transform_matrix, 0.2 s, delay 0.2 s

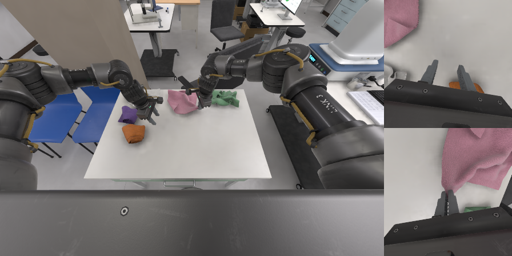R 632 -49 866, 14 13 -98, 94 30 18, 4. L 536 199 879, 6 -19 -98, -98 19 -10, 47. Base. Camera 119 0 1443, 53 0 -85, 0 -100 0
right matrix: -0.322 0.936 0.143 0.632 0.943 0.304 0.132 -0.049 0.080 0.177 -0.981 0.866; gripper: 0.004
left matrix: -0.200 -0.978 0.060 0.536 -0.965 0.185 -0.188 0.199 0.173 -0.095 -0.980 0.879; gripper: 0.047
base: 0.000 0.000 0.000

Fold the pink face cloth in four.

right matrix: -0.283 0.935 0.214 0.599 0.954 0.252 0.159 -0.060 0.095 0.249 -0.964 0.899; gripper: 0.000
left matrix: -0.200 -0.978 0.060 0.536 -0.965 0.185 -0.187 0.199 0.172 -0.095 -0.980 0.879
